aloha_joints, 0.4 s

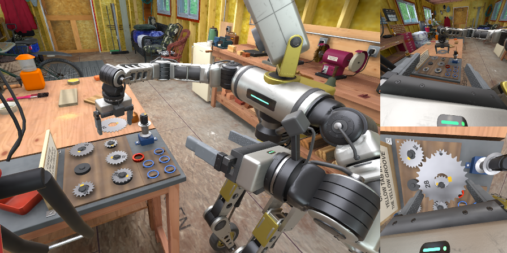R joints 86 48 -76 90 -105 106 113, 502 -305 141, 7 -22 -97, -97 -26 -1, 105. L joints 23 54 4 124 -55 60 -51, 375 155 326, 23 -97 -7, -94 -20 -27, 110. Torso joints 416. Base. Camera 573 421 549, -41 -76 -51, -89 46 2
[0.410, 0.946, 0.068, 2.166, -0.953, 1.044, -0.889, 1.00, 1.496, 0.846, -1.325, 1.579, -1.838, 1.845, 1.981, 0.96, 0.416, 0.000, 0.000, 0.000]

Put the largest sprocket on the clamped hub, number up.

[0.423, 0.950, 0.063, 2.164, -0.950, 1.043, -0.880, 1.00, 1.645, 1.130, -1.464, 1.929, -1.638, 1.889, 2.376, 0.87, 0.412, 0.000, 0.000, 0.000]
